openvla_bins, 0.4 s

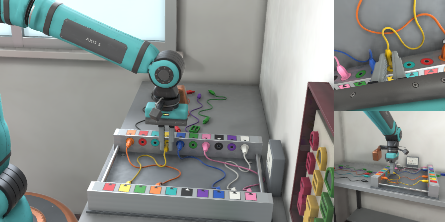R -1 96 1245, -1 91 42, -99 -5 10, 12. Camera 651, 0 -91 -41

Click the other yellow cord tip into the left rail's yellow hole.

129 125 134 128 128 128 1
